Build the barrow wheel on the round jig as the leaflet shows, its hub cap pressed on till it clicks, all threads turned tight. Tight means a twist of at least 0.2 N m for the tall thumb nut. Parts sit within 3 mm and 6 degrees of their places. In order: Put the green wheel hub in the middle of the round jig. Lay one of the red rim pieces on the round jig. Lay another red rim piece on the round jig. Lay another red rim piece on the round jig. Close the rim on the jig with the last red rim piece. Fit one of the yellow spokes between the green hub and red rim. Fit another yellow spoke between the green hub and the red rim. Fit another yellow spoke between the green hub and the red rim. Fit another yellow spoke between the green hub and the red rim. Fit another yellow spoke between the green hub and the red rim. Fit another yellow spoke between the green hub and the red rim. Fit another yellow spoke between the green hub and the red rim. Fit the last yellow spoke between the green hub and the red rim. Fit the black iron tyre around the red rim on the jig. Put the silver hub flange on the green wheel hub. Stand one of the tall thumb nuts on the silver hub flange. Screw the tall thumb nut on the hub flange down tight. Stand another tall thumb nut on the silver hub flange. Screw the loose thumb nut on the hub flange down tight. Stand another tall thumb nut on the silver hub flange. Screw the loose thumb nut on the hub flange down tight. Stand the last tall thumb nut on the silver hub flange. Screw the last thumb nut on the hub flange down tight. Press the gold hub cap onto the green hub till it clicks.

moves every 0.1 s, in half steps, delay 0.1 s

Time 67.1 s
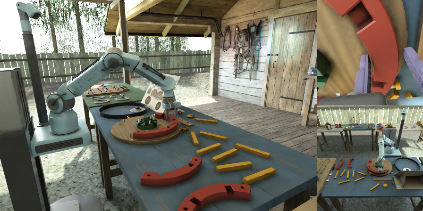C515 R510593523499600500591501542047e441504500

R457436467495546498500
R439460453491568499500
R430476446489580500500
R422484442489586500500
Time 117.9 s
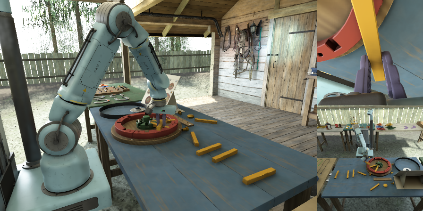C515 R495584464500600500597500477017e465475414

R430498564500464500500
R452518547501474502500
R472534526501486502500
R488536509e522516517
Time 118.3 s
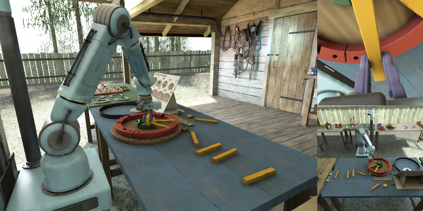C515 R480585477499600499600501505017e463477423

R499526503502498499500
R502514499
hold
hold
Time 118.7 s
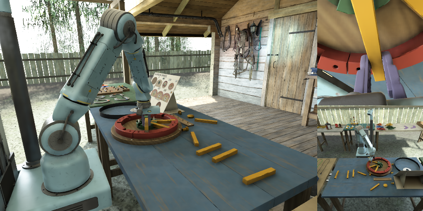C515 R479590478499600500600501507017e466479424

hold
hold
R501502497
R501506497
R502508499500498500500
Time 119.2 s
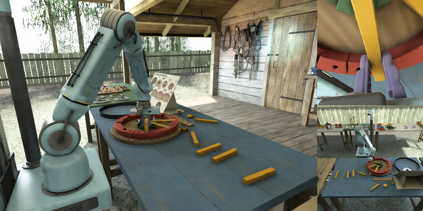C515 R479591477499600500600501506017e466479424

R500510500
R500510500
R500510500
R500510500
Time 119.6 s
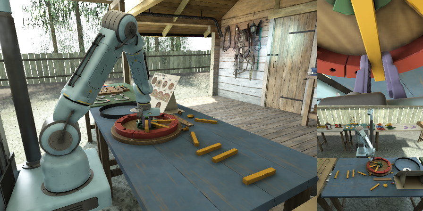C515 R479593477499600500600501507017e467480425

R500510500
R500510500499500498500
R500510500
R500510500
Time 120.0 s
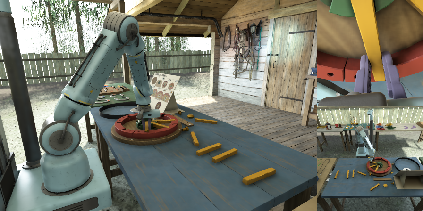C515 R479595477500600500600500507017e468481426

R500510500
R500510500
R500508500
hold
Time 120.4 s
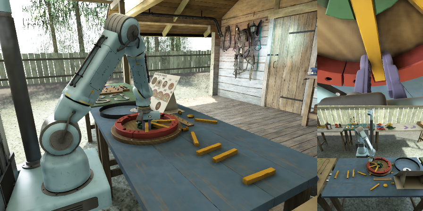C515 R479597477500600500600500507017e468481428

hold
R500500500
hold
hold
hold
R500500500500500500510
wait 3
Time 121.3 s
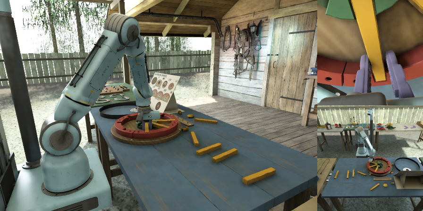C515 R479597477500600500600500507027e468481428

R500496500
R498484501
R499466498498502501500
R507444491498506501500
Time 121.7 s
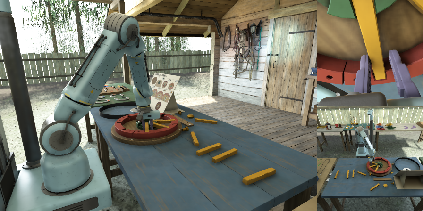C515 R479595478500600500600500507027e467481427

R526440479500514500506
R552460463500528500500
R575482449501540502500
R586498441501546502500
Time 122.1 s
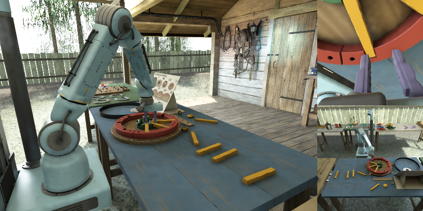C515 R487584472500600499600500491033e464476417

R591504435500548500500
R591506435500548500500
R592506434499550498500
R592504434499550498500
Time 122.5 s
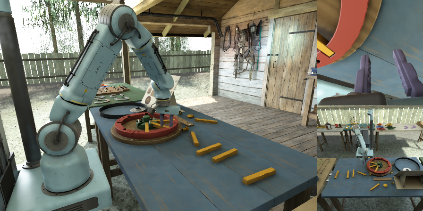C515 R507585458499600500590501456033e470478411

R591504435500548500500
R589506436500548500500
R588510438500546500500
R574516448500538500500
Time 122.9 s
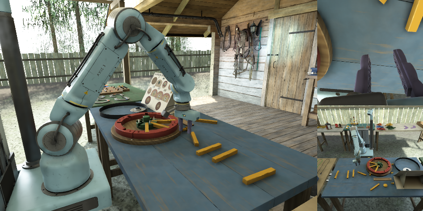C515 R527586444499600500567501426033e478483407

R554520462499530498500
R529518480499516498500e522516491
R510514494
R501508497500502500500
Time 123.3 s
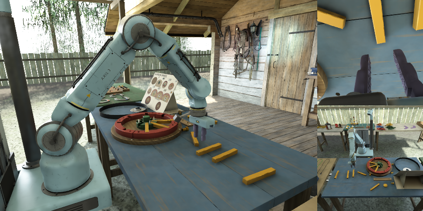C515 R537590437500600500553500415033e483487405

hold
hold
hold
R508510505
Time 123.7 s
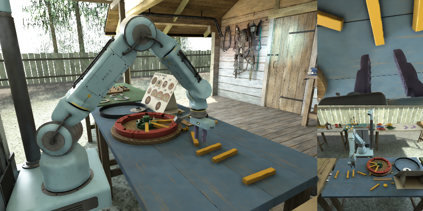C515 R537590437499600500552500415033e483487405

R516520509
R528536513
R534544515
R528548511502500499500
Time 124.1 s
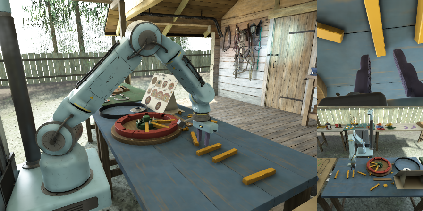C515 R543597439499600500552500415033e490493407

R516542502
R508530499
R504522499500500500467
R501512497
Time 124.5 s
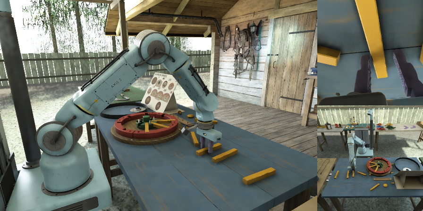C515 R545604440500600501552501415033e494497408

hold
R500500500
hold
hold
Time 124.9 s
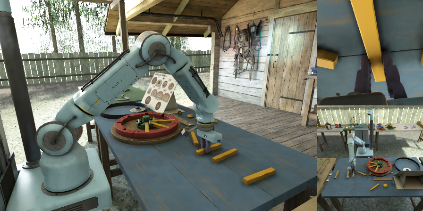C515 R545605439500600501552501415017e494498408

R498498501
R500484500
R499466503
R494444511500498500500
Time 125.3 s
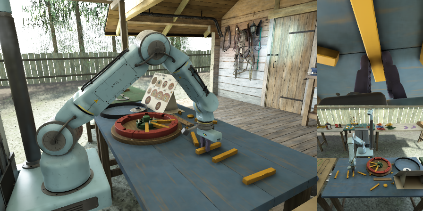C515 R545603439500600501552501415017e494497408

R485432523
R469442546500496500500
R454462569500492500500
R443478586498490501500
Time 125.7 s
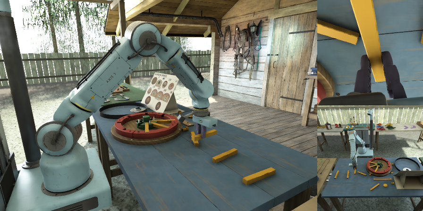C515 R538590449500600501555501417017e485489412

R439486592500490500500
R437486597500490500500
R436488596500490500500
R438488595500490500500
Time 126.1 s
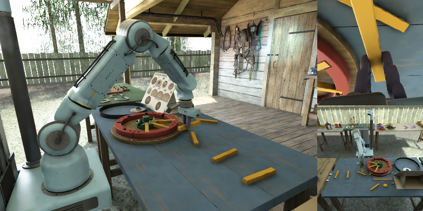C515 R525587470500600500562500421017e479487423

R437486593500490500500e480502542
R438486595500490500500
R440488594500490500500
R436488596501490502500
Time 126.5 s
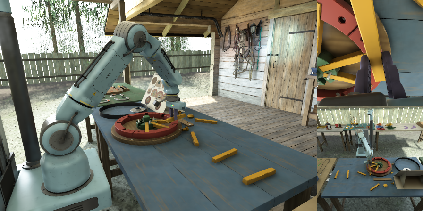C515 R510584491500600500568500426017e474488433

R437488593501492502500
R440488594502490499500
R440488594502490499500
R445496584500492500500
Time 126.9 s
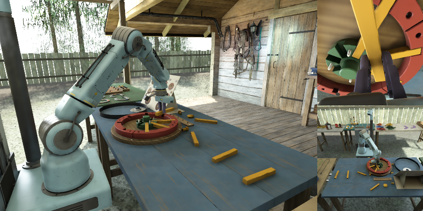C515 R498581509500600500572501431017e470490442

R454508569500494500500
R471528546500496500500
R485542523
R495540508500498500500
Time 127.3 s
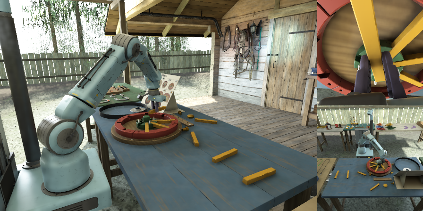C515 R489586522499600500575500434017e467496454

R498526501
R499514498
hold
hold
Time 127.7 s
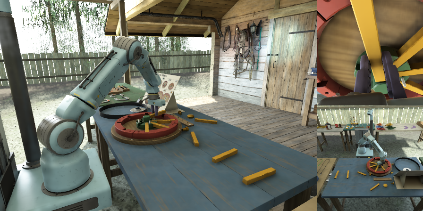C515 R489590522500600500575500434017e468498455

hold
R502502499
R502506499
R504510499
R502510499
R502510499
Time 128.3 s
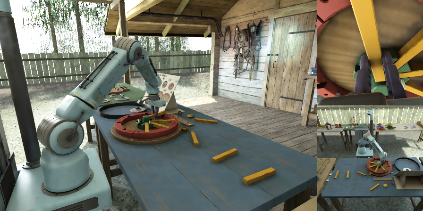C515 R490592522500600500575500434017e468499455

R500510500
R500510500
R500510500
R500512500
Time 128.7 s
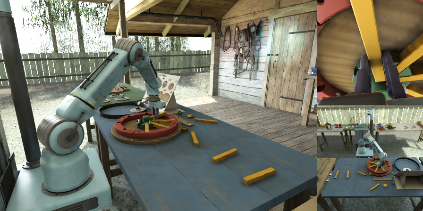C515 R490594522500600500575500434017e469500456

R500512500
R500512500
R500510500
R500508500
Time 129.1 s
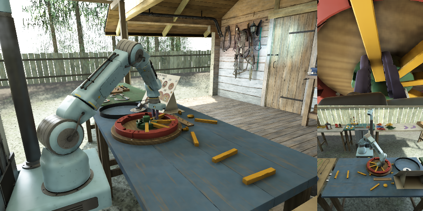C515 R490596522500600500575500434017e469501457

R500508500
hold
hold
R500500500
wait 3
R500500500500500500510
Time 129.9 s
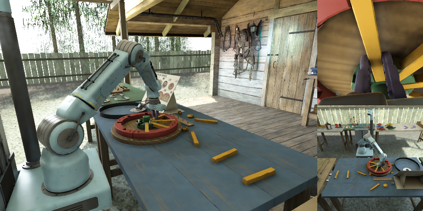C515 R490597522500600500575500434017e469501457

hold
hold
hold
R500496500
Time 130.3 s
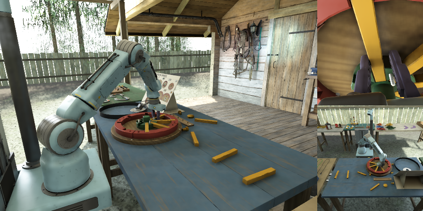C515 R490597522500600500575500434027e469501457

R499482503
R499462498
R506440487
R519438467500502500506
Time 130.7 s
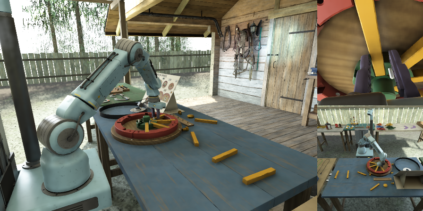C515 R489591522500600500575500434027e468497454

R538458438500506500500
R552484413500508500500
R559498402500508500500
R560502400500508500500
